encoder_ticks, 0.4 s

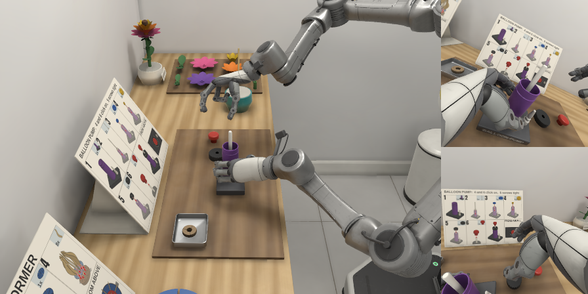R joints 69 53 -85 103 23 -46 123, 754 -106 190, 22 50 -84, 96 -28 9, 71, tips 12 8 134, 25 95 136, 6 95 135, -11 44 71. L joints 30 28 -56 94 -17 -43 137, 697 15 86, 42 -76 -50, -87 -49 0, 63, tips 12 -12 134, 25 -91 136, 7 -91 135, -11 -93 131. Torso joints 722. Base. Camera 569 1084 906, 12 -81 -58, -99 -14 -2
2827,2648,1084,3214,2312,1525,3449,71,12,8,134,25,95,136,6,95,135,-11,44,71,2388,2364,1416,3121,1854,1560,3608,63,12,-12,134,25,-91,136,7,-91,135,-11,-93,131,722,0,0,2048

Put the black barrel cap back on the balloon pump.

2967,2610,825,3055,2442,1892,3058,67,11,10,134,25,94,136,6,93,136,-11,44,72,2395,2355,1410,3106,1844,1560,3614,52,14,-18,134,25,-84,136,7,-84,135,-11,-86,131,720,0,0,2048
